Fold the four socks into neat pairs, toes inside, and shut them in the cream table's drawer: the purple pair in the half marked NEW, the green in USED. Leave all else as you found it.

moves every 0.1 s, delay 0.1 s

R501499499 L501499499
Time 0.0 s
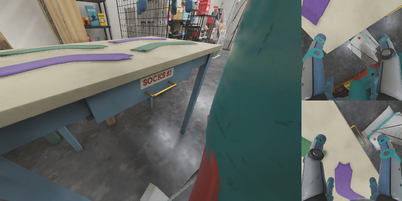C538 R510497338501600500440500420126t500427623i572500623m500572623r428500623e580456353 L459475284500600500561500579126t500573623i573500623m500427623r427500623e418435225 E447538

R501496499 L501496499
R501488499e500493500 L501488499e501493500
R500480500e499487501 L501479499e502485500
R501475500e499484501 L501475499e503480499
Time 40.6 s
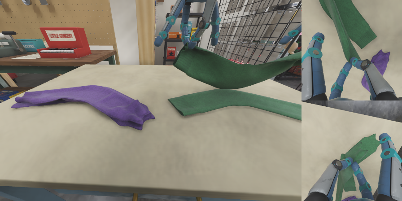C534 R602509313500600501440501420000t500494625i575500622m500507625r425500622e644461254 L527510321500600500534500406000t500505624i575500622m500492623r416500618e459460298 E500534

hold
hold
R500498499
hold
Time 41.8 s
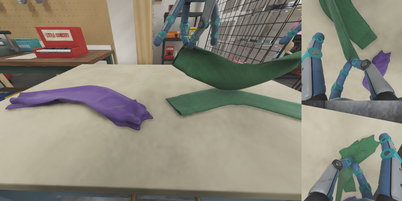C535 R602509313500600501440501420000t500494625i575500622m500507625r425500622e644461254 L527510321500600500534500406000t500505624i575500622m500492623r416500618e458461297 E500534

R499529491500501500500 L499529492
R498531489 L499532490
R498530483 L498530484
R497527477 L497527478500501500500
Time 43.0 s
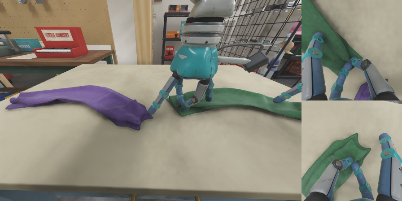C535 R598540292500600500439500421000t500494625i575500622m500507625r425500622e648465243 L524541300500600500533500406000t500505624i575500622m500492623r416500618e452476300 E500534

L500499499
hold
hold
hold
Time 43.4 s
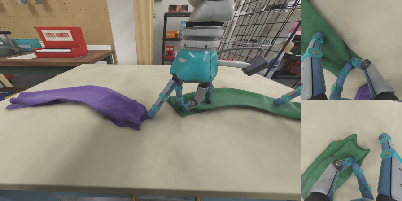C535 R598541291500600500439500421000t500494625i575500622m500507625r425500622e648465243 L524542300500600500533500406000t500505624i575500622m500492623r416500618e452477300 E500534

Rt500515491i502500499m500479486r498500499 Lt500487491i502500499m500518489r499500499
Rt500500496i510500495m500495494r490500495 Lt500502497i510500495m500503496r496500497
Rt500483499i515500491m500515498r485500491 Lt500518499i516500490m500486499r490500493
Rt500479499i514500491m500522499r486500491 Lt500522499i515500490m500479500
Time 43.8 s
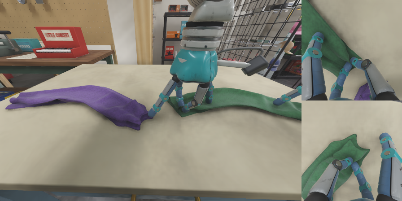C535 R598541291500600500439500421000t500494624i578500621m500507625r422500621e648465243 L524542300500600500533500406000t500506624i578500621m500493623r416500618e452477300 E500534

Rt500477500i510500493m500524500r490500493 Lt500522500i511500492m500476502r491500493
Rt500488500i509500493m500515501r491500493 Lt500512500i508500494m500486501
Rt500496500m500506500 Lt500504500m500494501
Lm500498500r497500497
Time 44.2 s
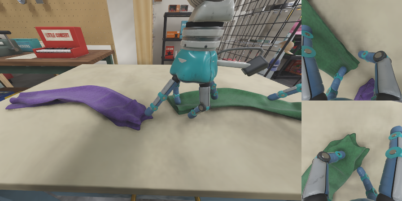C535 R598541291500600500439500421043t500471623i593500612m500527623r408500612e648465243 L524542300500600500533500406042t500528623i593500611m500473623r408500612e452477300 E500534

R500493500 L500493500r497500497
R499484500500501500500 L499482500
R497479504500505500500 L496477502502501501500r498500498
R493479510500510500500 L491478506505502501500r496500496
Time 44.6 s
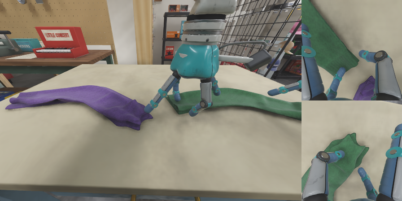C535 R598538291500600500439500421044t500471623i596500609m500529623r404500609e648464242 L524538300500600500533500406044t500529623i596500609m500471623r408500612e452475300 E500534

R491484515500514500500 L487484509506504501500t500495500m500508500
R490490518500517500500 L485490511506504501500m500509500
R489494519500517500500 L485495510506504501500m500504500
R489495519500517500500 L485495511507505502500t500495500m500505500
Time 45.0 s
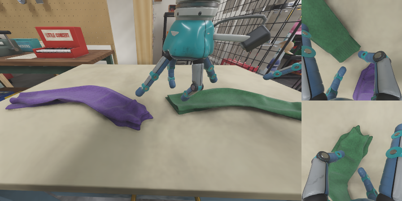C535 R594531299500600500422500437044t500471623i596500609m500529623r404500609e646467250 L518531305499600509528509404034t500525623i596500609m500477623r408500612e446468301 E500534

R489495519500518500500e492504520 L484495511507505502500t500495500
R489494518500518500500e492505520 L484495510507505501500t500497499m500506498r496500497
R489494518500517501500e491507519 L484495510507505501500t500498500m500502500
R490495518500517501500 L485495511507504501500t500496499m500506498
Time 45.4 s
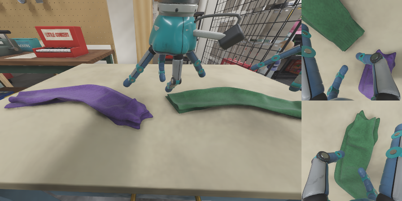C535 R590529306500600500410500457044t500471623i596500609m500529623r404500609e643468257 L512530309498598518521518404027t500520623i596500609m500480623r407500612e441466301 E500534

R489495518500517500500 L485496511507504502500t500500501m500499501r498500498
R489494518500517500500 L485495511507505502500t500496499i499500501m500506498
R489494518500517500500 L484495510507505501500t500502501i501500500m500497501
R490495518500517500500 L484495510507504501500
